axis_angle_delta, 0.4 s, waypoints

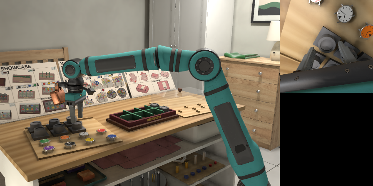R 833 179 70, 0 0 -100, -18 98 0, 59. Base. Camera 47 1175 485, 42 -88 -23, -90 -43 1

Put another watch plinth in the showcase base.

position: 0.0 0.0 -2.0
base: 0.0 0.0 0.0
